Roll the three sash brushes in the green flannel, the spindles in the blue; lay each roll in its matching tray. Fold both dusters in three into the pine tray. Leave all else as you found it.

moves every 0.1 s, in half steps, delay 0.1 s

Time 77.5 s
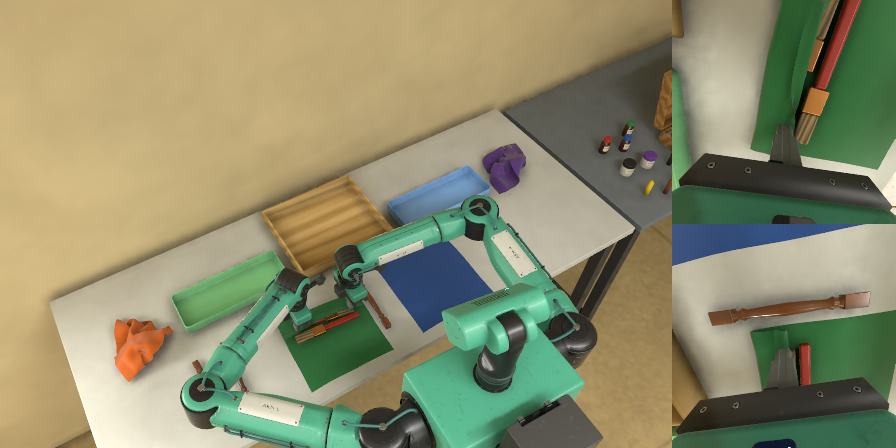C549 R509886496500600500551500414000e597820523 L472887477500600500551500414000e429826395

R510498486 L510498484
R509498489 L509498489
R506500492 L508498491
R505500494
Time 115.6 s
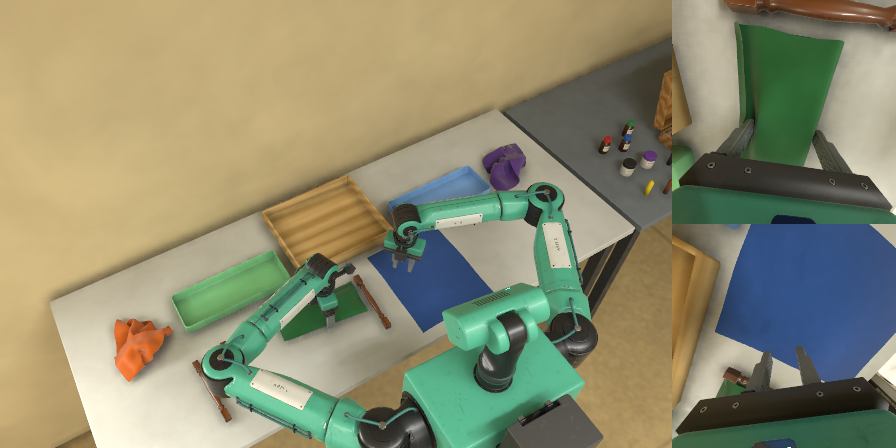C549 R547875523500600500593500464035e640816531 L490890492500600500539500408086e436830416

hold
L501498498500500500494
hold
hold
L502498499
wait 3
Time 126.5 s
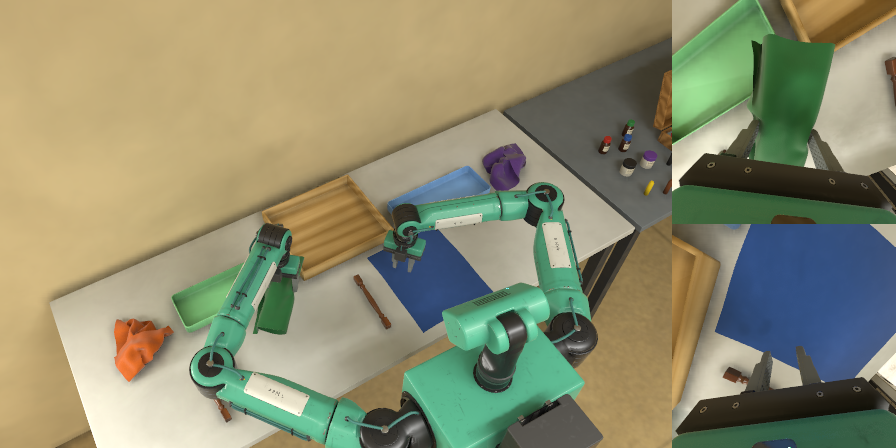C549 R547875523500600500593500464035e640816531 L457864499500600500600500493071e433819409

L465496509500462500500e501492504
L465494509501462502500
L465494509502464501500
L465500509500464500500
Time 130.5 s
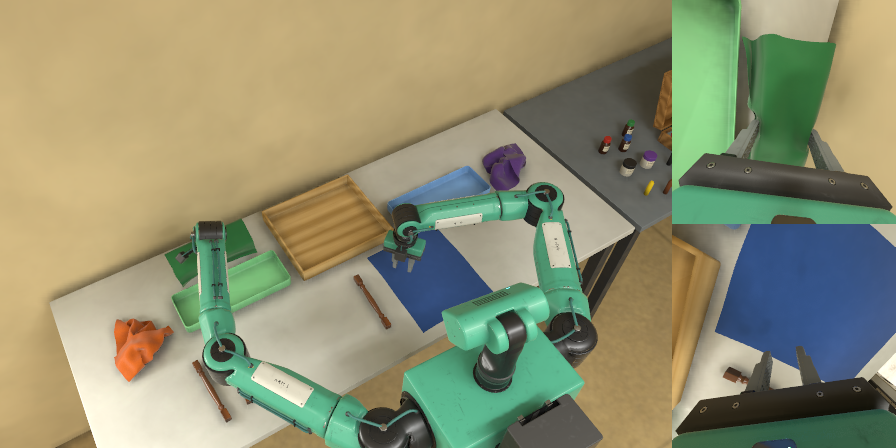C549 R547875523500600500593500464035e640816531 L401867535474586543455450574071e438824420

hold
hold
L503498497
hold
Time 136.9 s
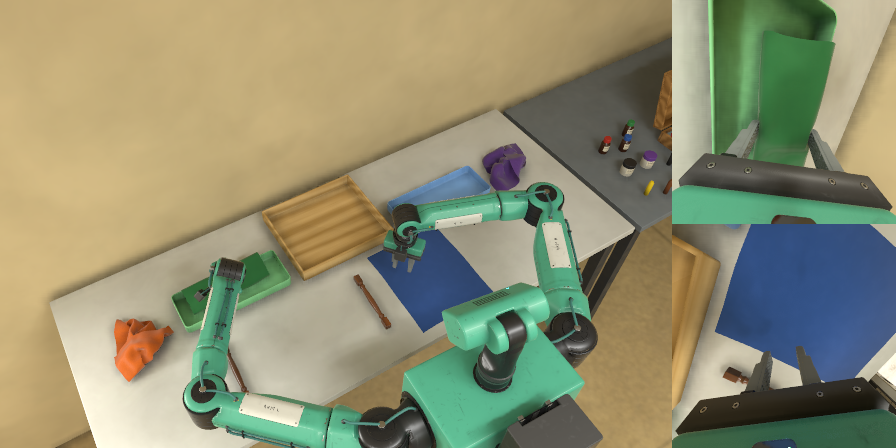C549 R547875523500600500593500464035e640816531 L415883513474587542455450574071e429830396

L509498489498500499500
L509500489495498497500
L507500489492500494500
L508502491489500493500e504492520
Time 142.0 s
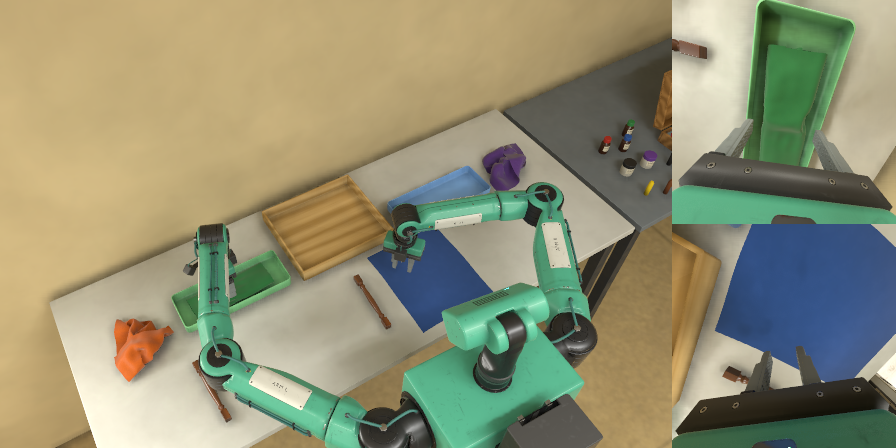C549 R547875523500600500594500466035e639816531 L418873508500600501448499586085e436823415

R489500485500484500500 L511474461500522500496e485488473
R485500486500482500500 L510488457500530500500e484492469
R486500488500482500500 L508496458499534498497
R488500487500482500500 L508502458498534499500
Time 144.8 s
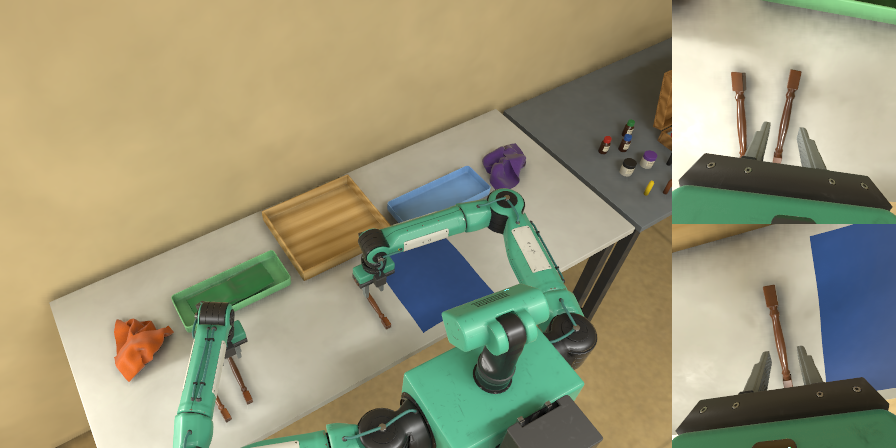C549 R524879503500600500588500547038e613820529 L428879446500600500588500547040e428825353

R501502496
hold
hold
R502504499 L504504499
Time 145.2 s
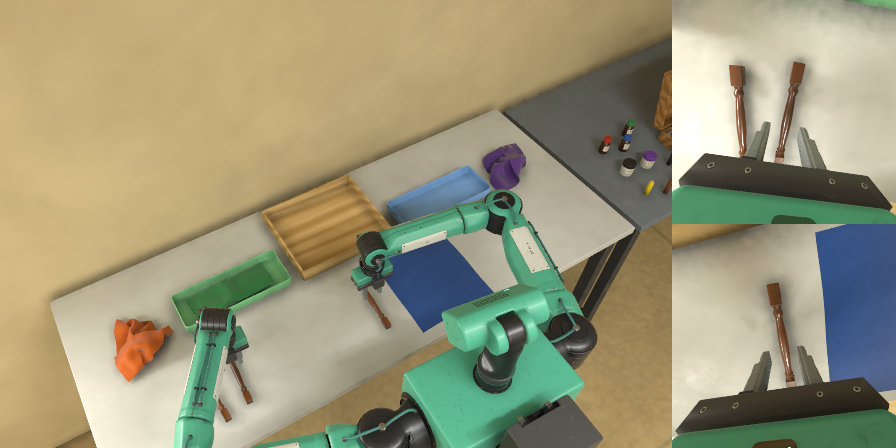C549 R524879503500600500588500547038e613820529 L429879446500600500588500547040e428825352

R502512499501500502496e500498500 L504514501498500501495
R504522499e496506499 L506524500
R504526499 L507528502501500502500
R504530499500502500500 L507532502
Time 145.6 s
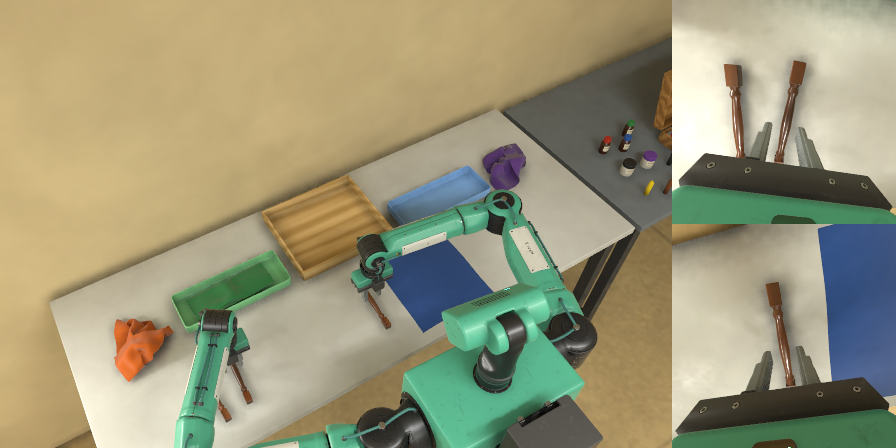C549 R524883503500600500588500547034e613821529 L429884446500600499588500547035e428825353

R502530499 L504534501
R502524499 L502526499
R502518499 L504518499
R504508499 L504506499
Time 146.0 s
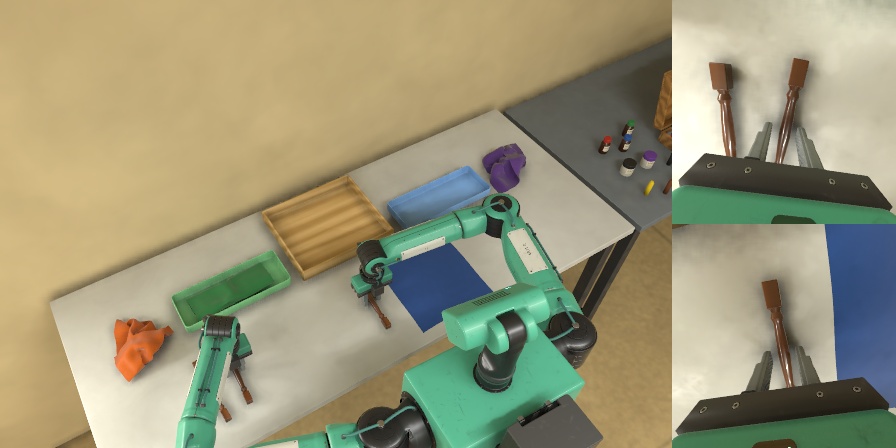C549 R524889503500600500589500546034e613824529 L430890446500600500588500547035e428827353

hold
L502498499
hold
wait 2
R502498499500500500466 L502496499500500500465
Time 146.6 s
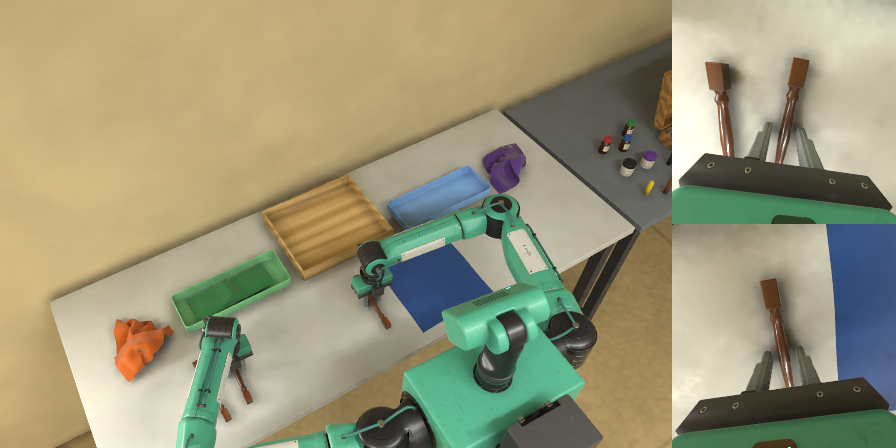C549 R524889503500600500589500546034e613824529 L430891446500600500588500547035e428827353

hold
hold
hold
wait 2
R504476499 L504478499
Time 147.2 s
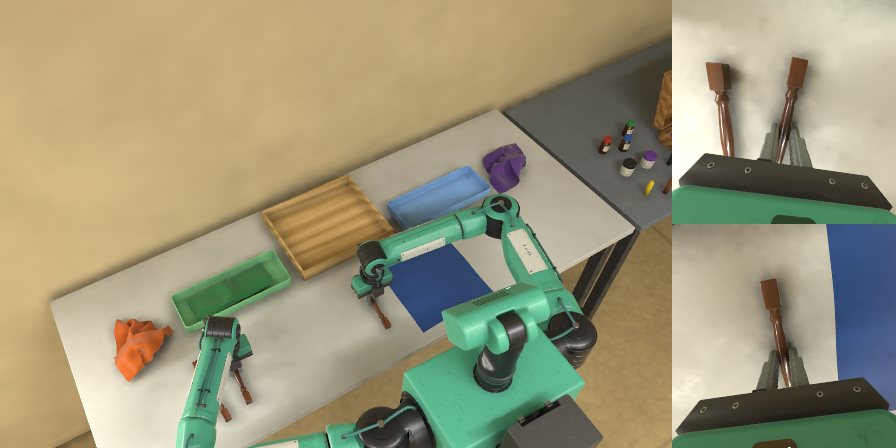C549 R524889503500600500589500546016e612824529 L430891446500600500588500547016e428827353

R506456500 L508456500
R518444503501506502500 L520436504500504500500
R529446506501514502500 L533434511500510500500
R535460510500526500500 L548452521500520500500
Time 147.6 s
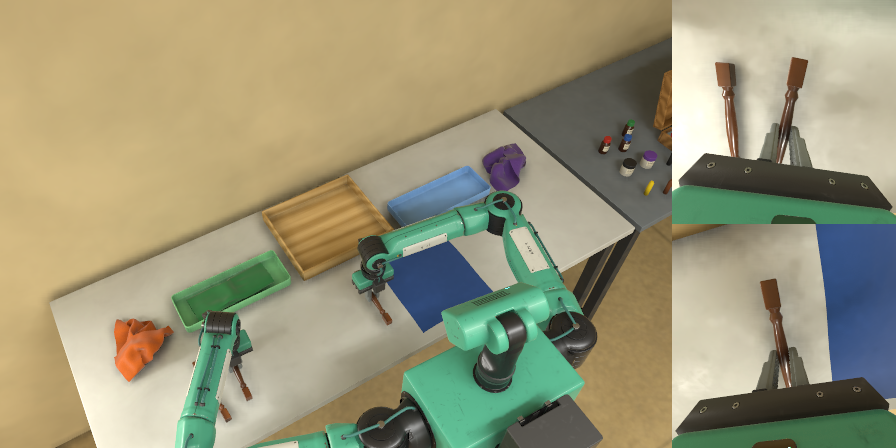C549 R526881503499600500590501544016e616819530 L432881447500600500589500545016e428825354

R535482510500534500500 L560476526498530501500
R536496510500536500500 L567492528498534501500e493496544
R541498511500536500500 L571496528500534500500e494494548
R543498512500538500500 L574494530502534499500e496496549
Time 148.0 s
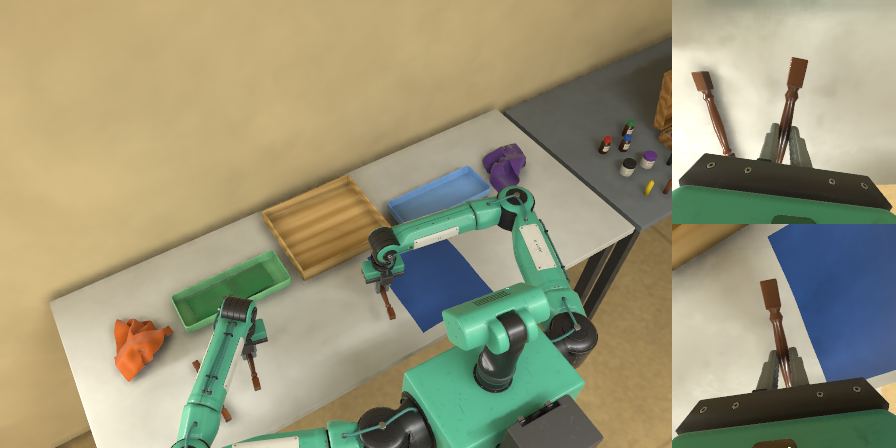C549 R533877506499600500598500521016e624818531 L444877452499600499597501525016e427824362

R543496512500538500500 L574494530500536500500
R543498512500536500500 L572496530500536500500
R543500510500536500500 L572498530500534500500
R543500510500538500500 L574496530500534500500
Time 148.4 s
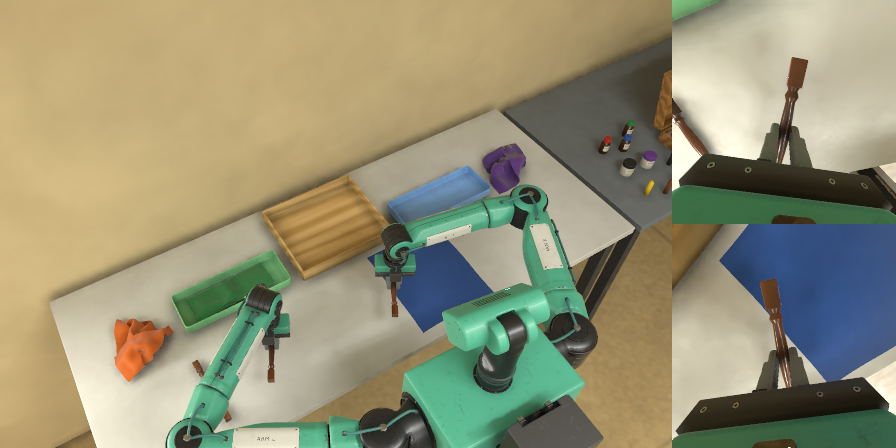C549 R543877509499600500600501490016e633818531 L461876460499600500600501496016e426825374

R543498510500538500500e542492500 L574496530500534500500
R543498512500536500500 L574496530499534498500e506496569
R541498512500536500500 L574496530499536498500
R541498512500536500500 L574496530500536500500
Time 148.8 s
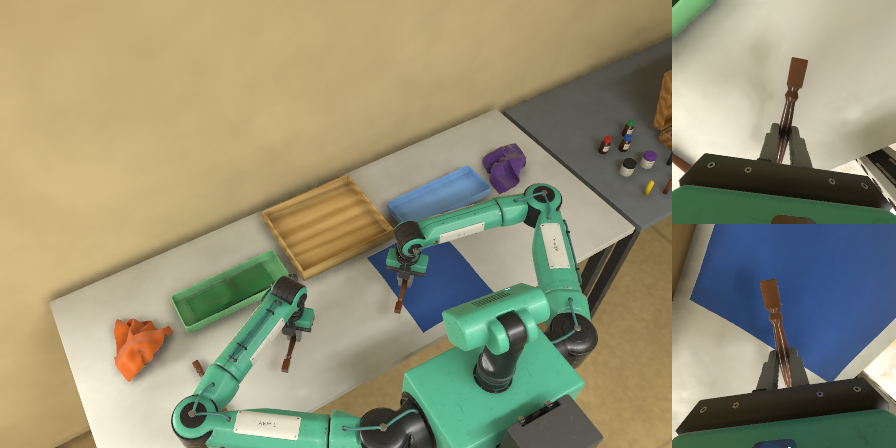C549 R550877511500600500594501467016e642817531 L474876466500600499597500474016e427824388

R543498512500536500500 L572496530500534500500
R543498510500538500500 L572496530502534499500
R541498511500538500500 L572496530502534499500
R541498511500536500500 L574496530500536500500e522496573
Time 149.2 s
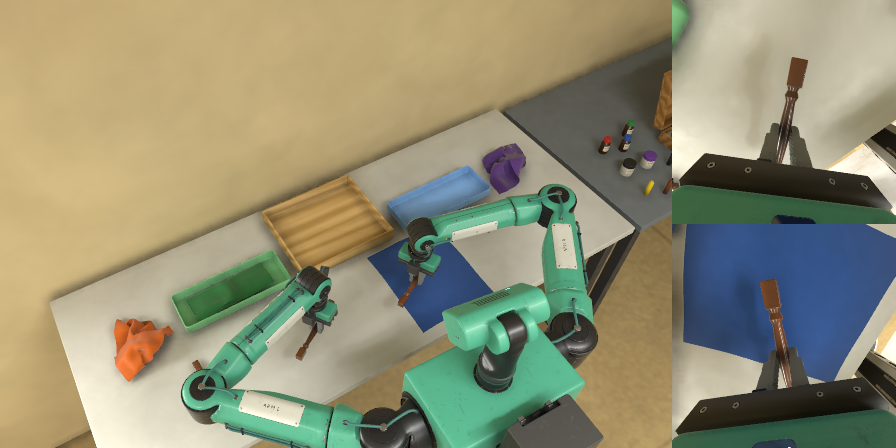C549 R560877514500600500580500439016e652817530 L491876473499600500585500448016e431825403

R541498511500536500500 L572498530500536500500e530494577
R541500511500538500500 L572496530500536500500
R538504509500536500500 L571496528500534500500
R538516509500530500500 L571496528500534500500
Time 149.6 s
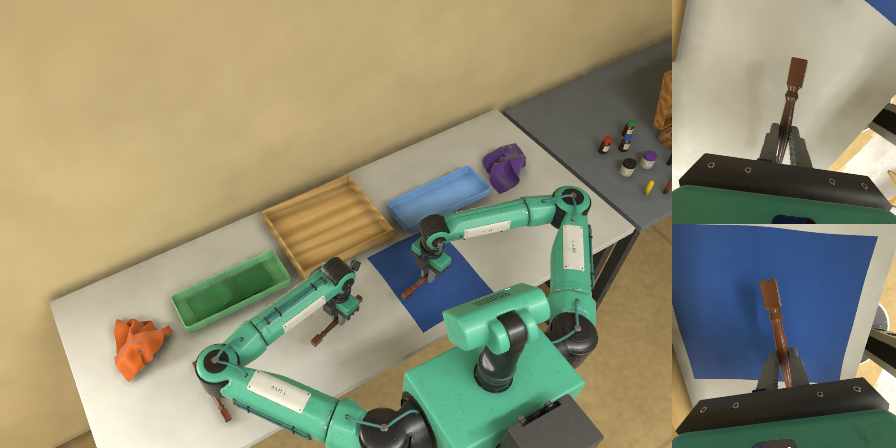C549 R568877516500600500563500422016e661818528 L505875479499600499571500429016e437824418

R536530510500524500500 L569498529502534499500
R528540508 L558496524502528499500
R516544505 L543496516500520500500
R507528502 L521498506500510500500
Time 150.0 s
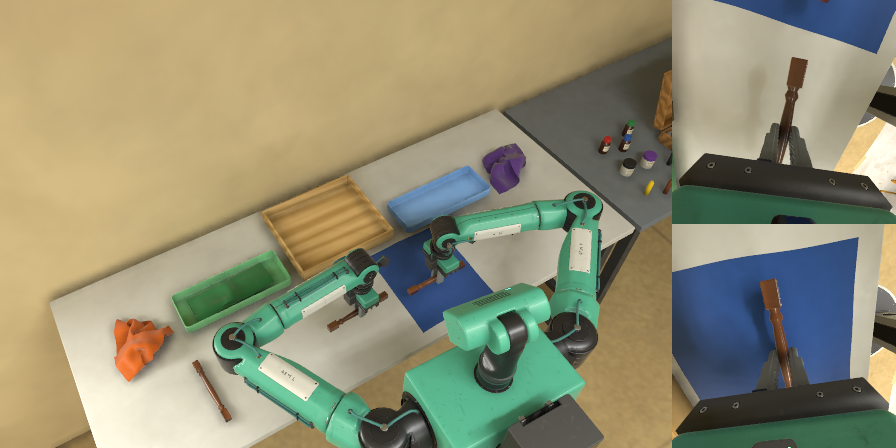C549 R574886519500600500552500414016e667822527 L519875485499600500552500415016e444824430

hold
hold
hold
hold
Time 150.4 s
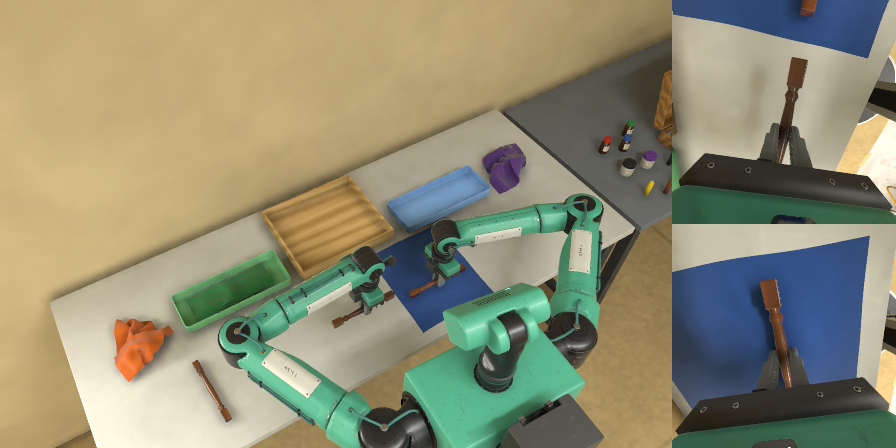C549 R575887519500600500552500414016e667823527 L519875485499600500551500414016e445824431

R499498498500502500500
L499500498
L497500497
hold
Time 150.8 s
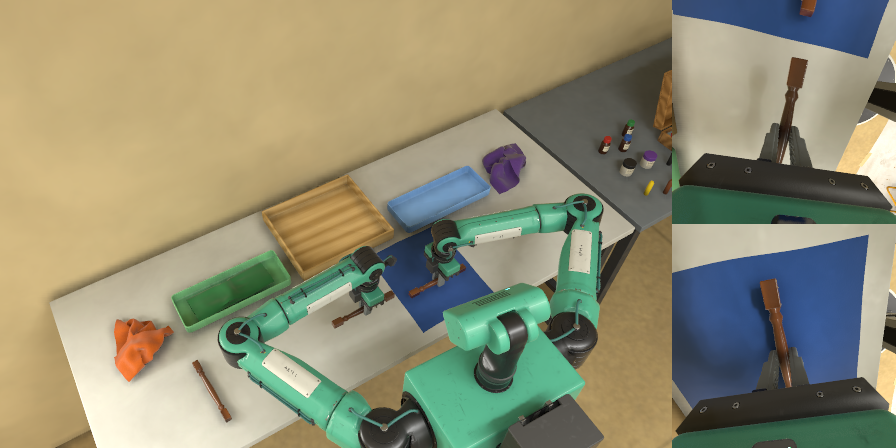C549 R575887519500600500551500414016e667823527 L519875486499600500551500414016e445824431

hold
hold
R501500498
R501504498
R499506498
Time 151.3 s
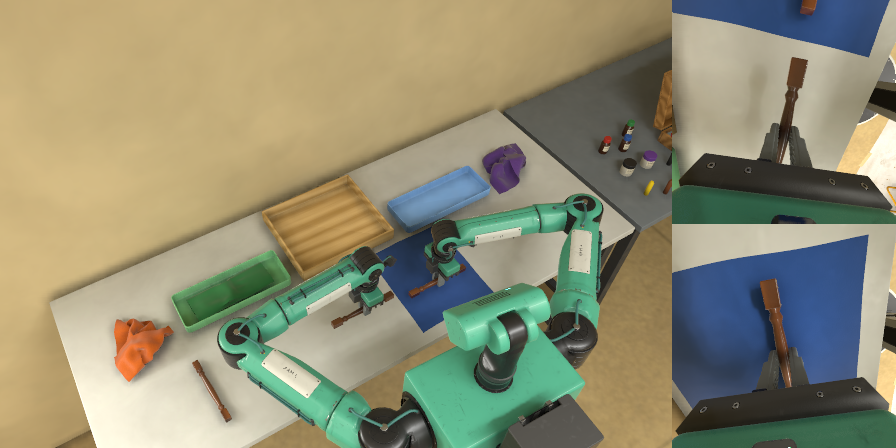C549 R575888519500600500551500414016e667823527 L519875485499600500551500414016e445824430

R499506498
R499506498
R499506498
R499506498
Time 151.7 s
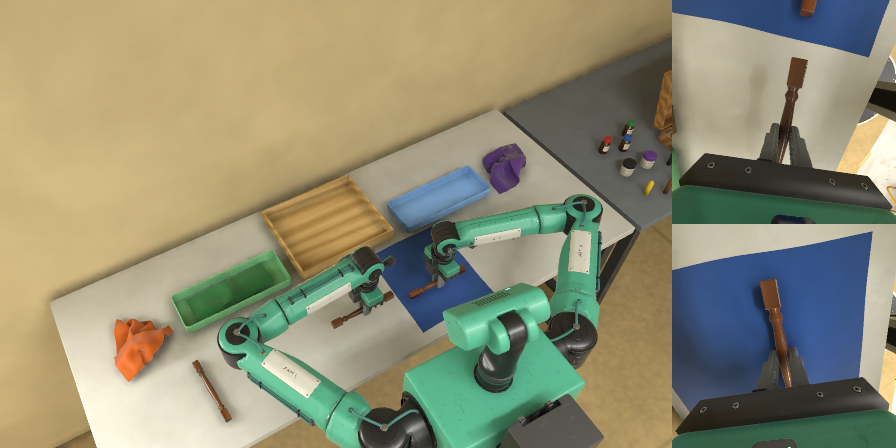C549 R574889519500600500551500414016e667824527 L519875485499600500551500414016e445824430

R501506498
R499498498
hold
hold
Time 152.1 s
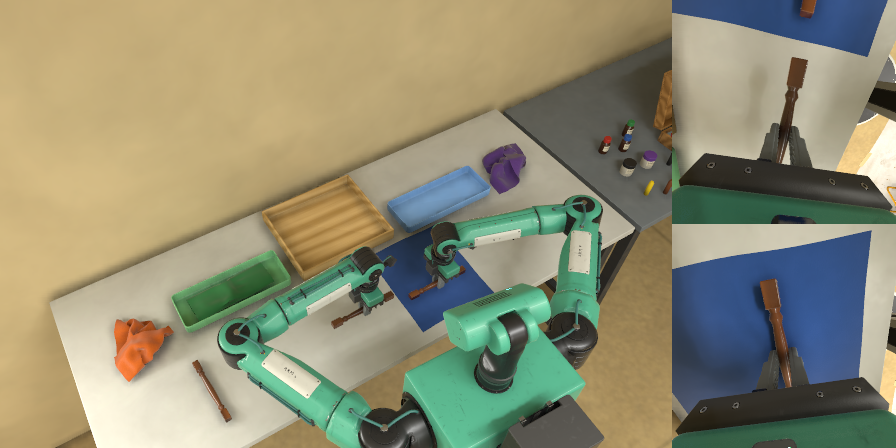C549 R574889519499600500551500414016e666824527 L519875485499600500551500414016e445824430

R501498498
hold
hold
R499498498500500500512
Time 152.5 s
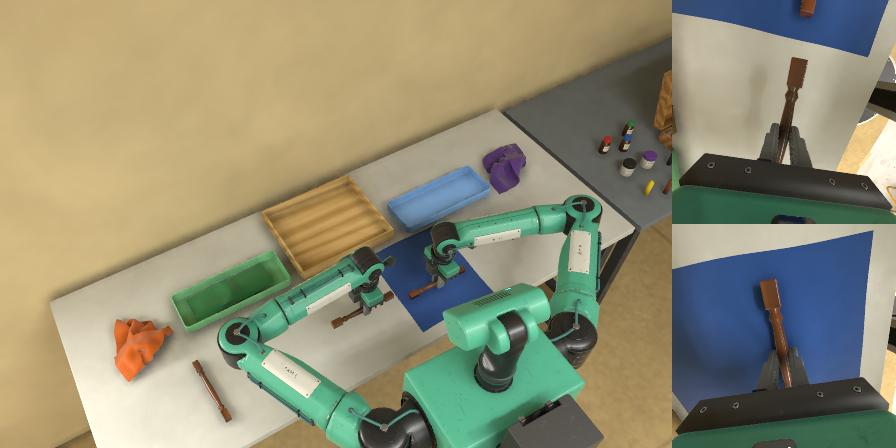C549 R574889519499600500551500414016e667824527 L519875485499600500551500414016e445824430

hold
hold
R501498498
hold
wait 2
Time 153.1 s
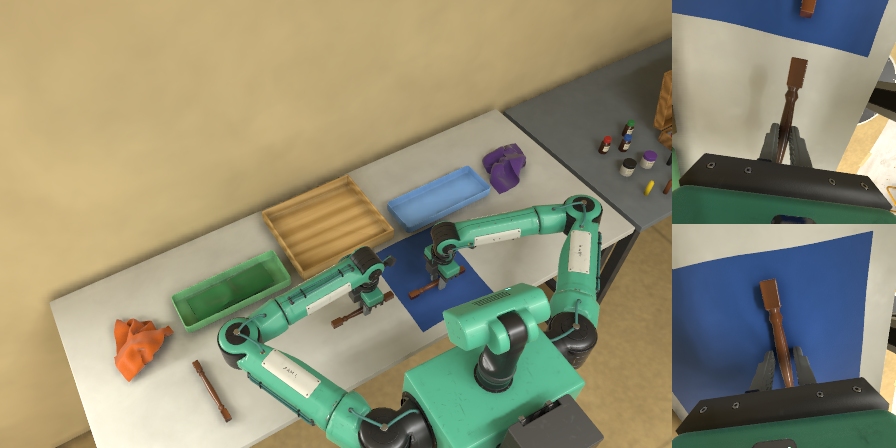C549 R575889519499600500551500414028e667824527 L519875485499600500551500414016e445824430

hold
hold
R499498496
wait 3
R499478498 L510498505
R502456499 L523496514
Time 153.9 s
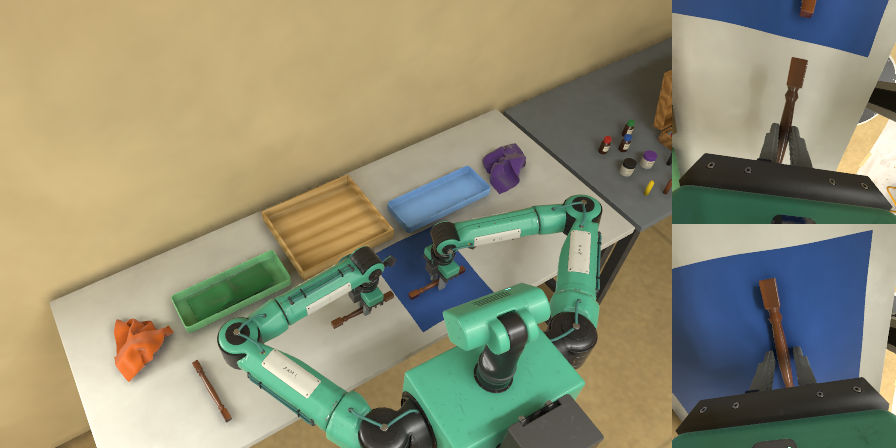C549 R574888519500600500551500414028e667824527 L520875486499600500551500414016e445824431

R522442504 L545496532
R549446508500500500497 L565498547
R576464516 L580500557
R590484521 L583502560
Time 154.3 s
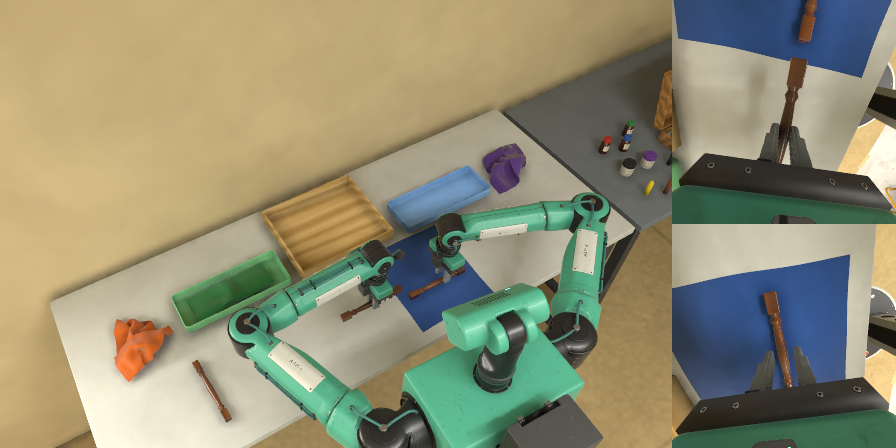C549 R581878521499600500551500414025e677820523 L530875494499600499551500414016e456825443

R594494521 L584502562e575496567
R594494519 L581502561
R594494519e584502445 L579502561
R592494520500500500496e578498441 L579504561501500498500
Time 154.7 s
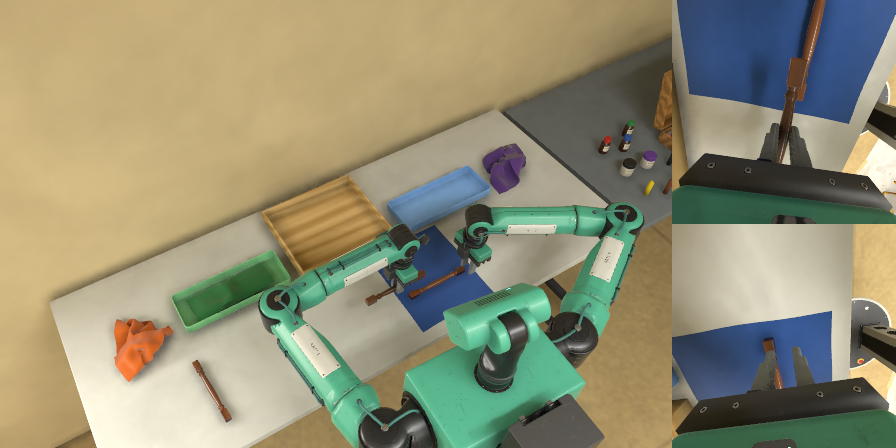C549 R601877526499600500551500414025e696821512 L548876507499600499551500414016e473824457

R592494520 L579502561
R589494519 L579504560
R574494515 L563498550
R553496509 L546500534
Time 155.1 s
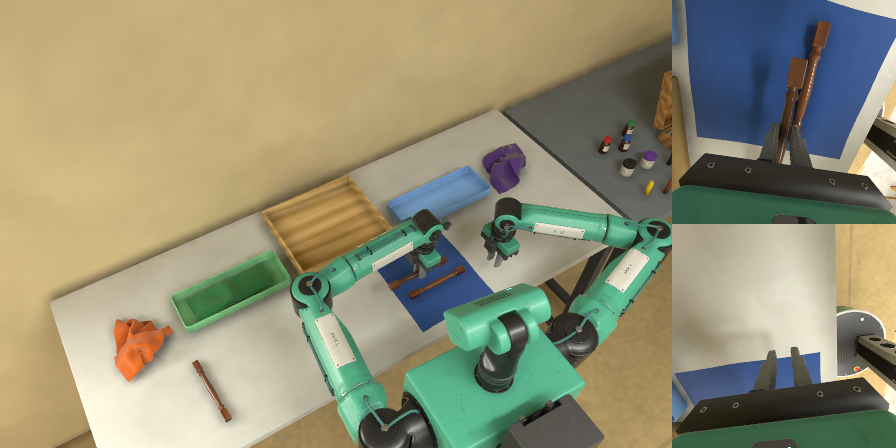C549 R623876531499600500551501414021e710822499 L566877522500600499551499414016e491825466

R526496504 L522498516
L506498505
hold
hold
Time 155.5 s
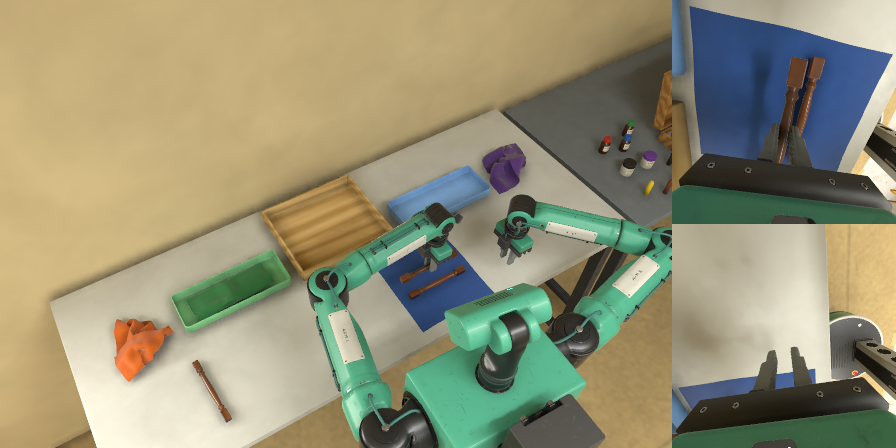C549 R626876532500600500551500414021e712822497 L569877524500600500551500414016e495825467

L502512499
L506526500e509512501
Re499498502 L506532500e512510505
L506528500e509512501
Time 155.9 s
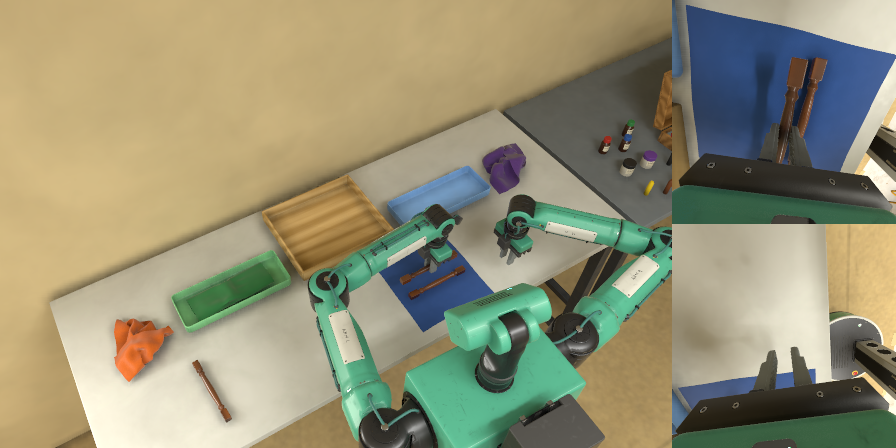C549 R626876532499600500551500414021e712821497 L570881525500600500551500414016e496827468

L502518499
hold
L499500498
hold
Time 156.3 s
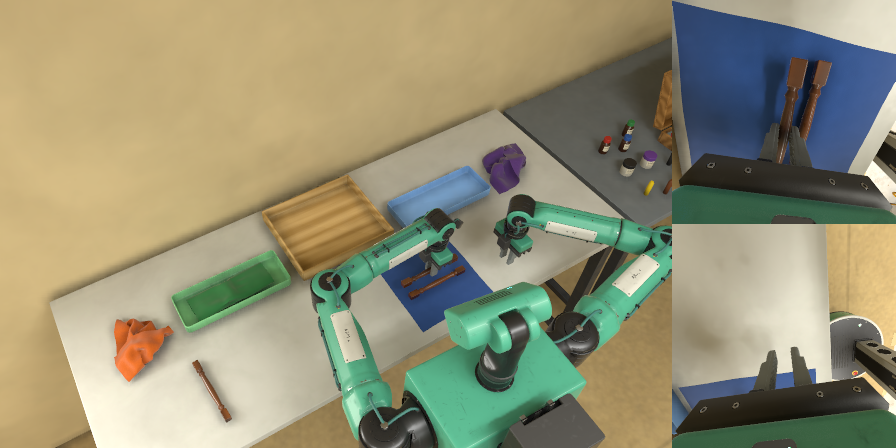C549 R626876532500600500551500414021e712821497 L570884525500600500551500414016e496828468

L501500498
L507504496
L513512494
L511518495
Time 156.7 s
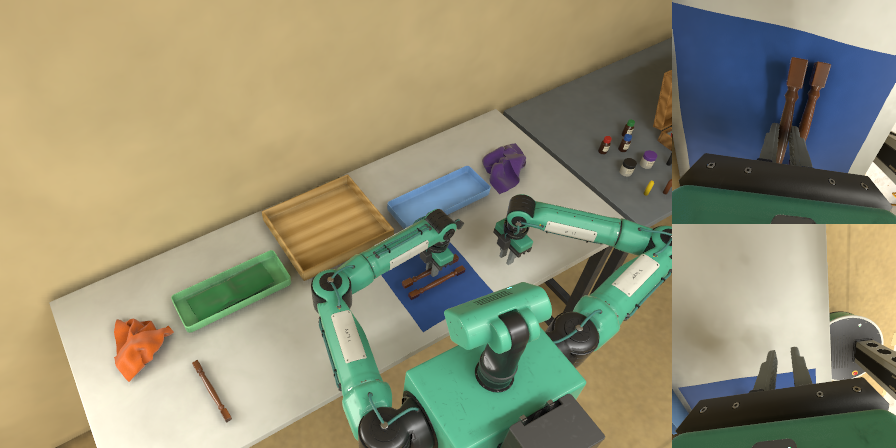C549 R626876532500600500551500414021e712821497 L572886525500600500551500414016e498829468

L503520497
L499514498
hold
hold
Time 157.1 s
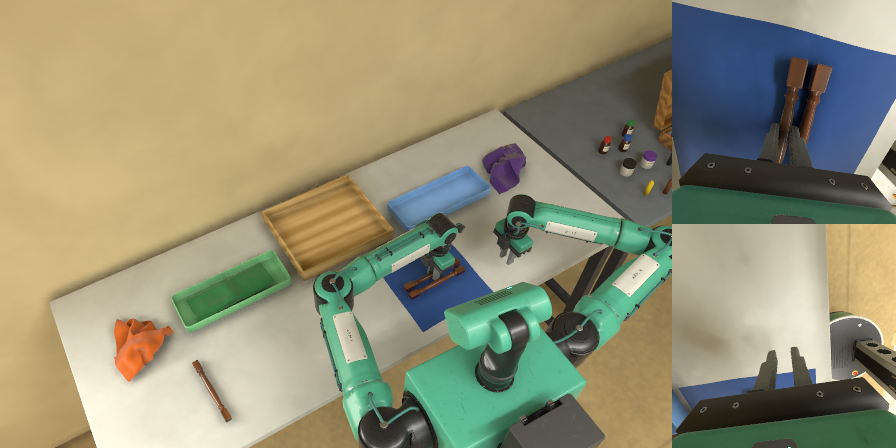C549 R626876532500600500551500414021e712821497 L572889525500600500551500414016e498831468

L499496496
hold
L499500498
L499504498
L499506498
L499506498
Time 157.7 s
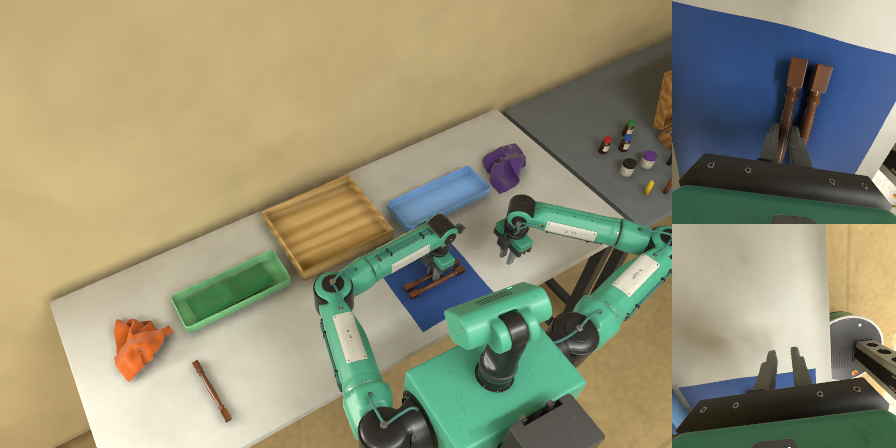C549 R626876532500600500551500414021e712821497 L572890525500600500551500414016e498832468

L499506496
L499506496
L499498498
hold
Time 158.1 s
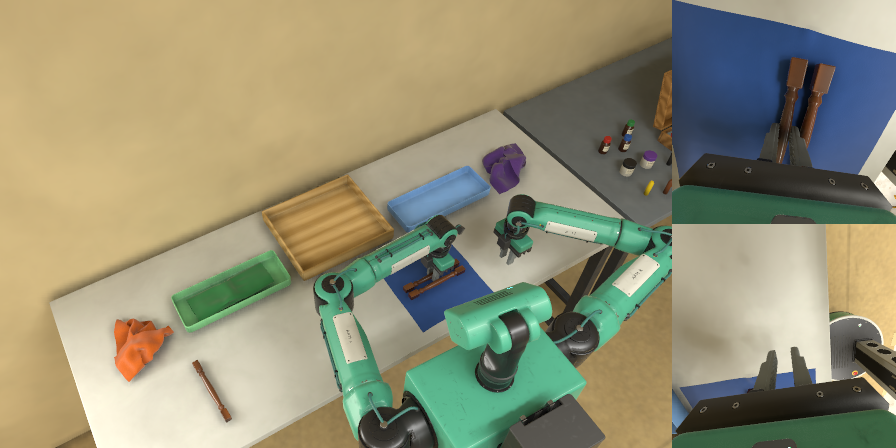C549 R626876532500600500551500414021e712821497 L572890525500600500551500414016e498832468

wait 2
L499498496
hold
L499498496500500500510
L499498498500500500504
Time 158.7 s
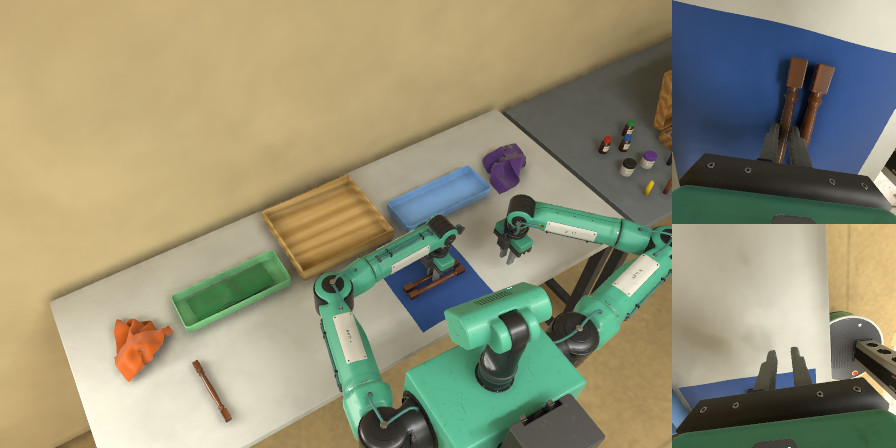C549 R626876532500600500551500414021e712822497 L572891525500600500551500414021e498832468

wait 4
L499498496
hold
L499484496
L499464496
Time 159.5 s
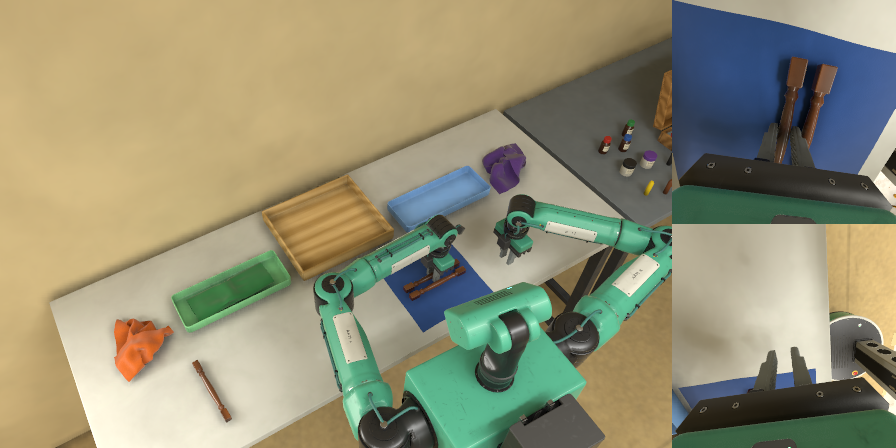C549 R626876532500600500551500414021e712822497 L572890525500600500551500414020e498832468

L487440491
L469424482
L448434468500492500500
L426464456500480500503e425480473
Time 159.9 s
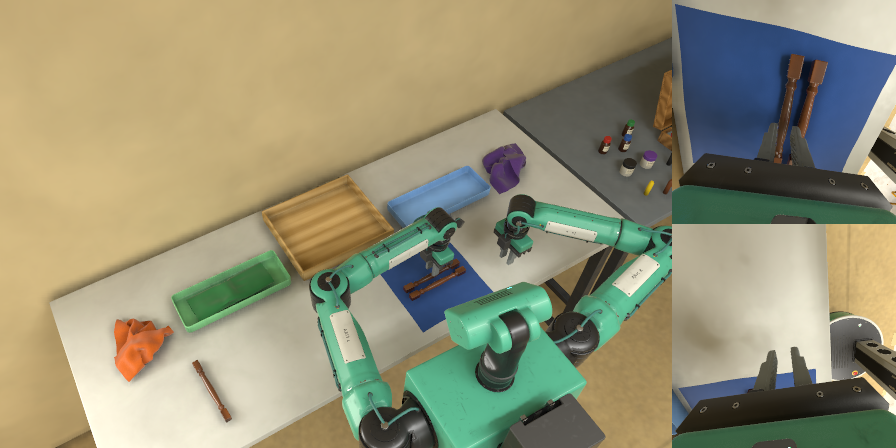C549 R626876532499600500551500414021e712821497 L567876522500600500553500415020e491825466

L413488449500472500500
L410496446500472500500
L410498446500472500500
L410500446500472500500
